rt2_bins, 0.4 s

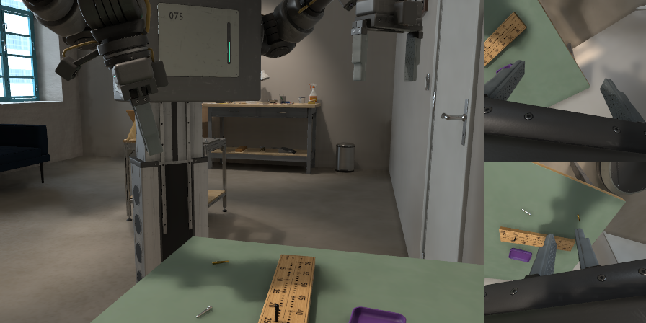R 533 -257 213, 4 24 -97, -98 20 1, 28. L 607 136 318, 0 0 -100, 0 100 0, 110. Camera 1161 -454 296, -86 48 -17, 49 87 0

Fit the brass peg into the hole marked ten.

0 128 145 106 133 98 215 190 128 128 128 128 128 128 0
